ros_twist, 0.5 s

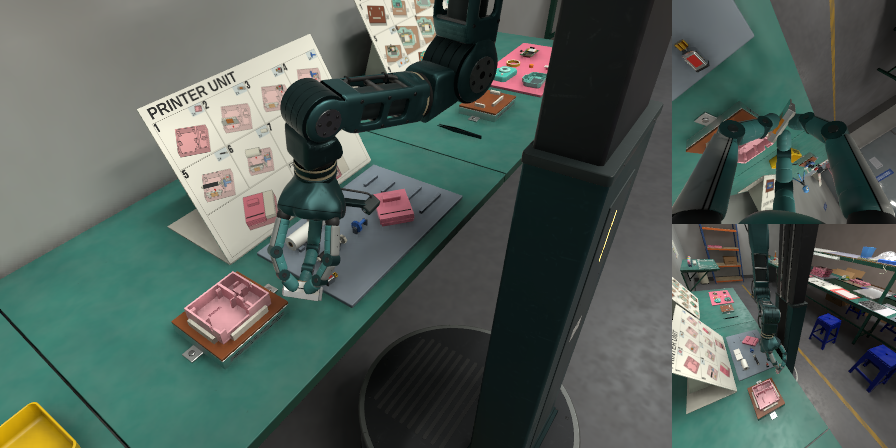R 133 346 92, -20 53 -82, -43 70 56, 11, tips 0 -15 153, 12 7 152, -12 7 153. Base. Camera -254 681 590, 54 -58 -62, -77 -64 -7

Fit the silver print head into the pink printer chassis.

twist: {linear: {x: 0.045, y: 0.073, z: 0.001}, angular: {x: -0.04, y: 0.39, z: -1.09}}
gripper: {position: 0.000}
thumb: {thumb_x: 0.000, thumb_y: 0.000, thumb_z: 0.000}
index: {index_x: 0.000, index_y: 0.000, index_z: 0.000}
middle: {middle_x: 0.000, middle_y: 0.000, middle_z: 0.000}
cmd_vel: {linear: {x: 0.000, y: 0.000}, angular: {z: 0.000}}
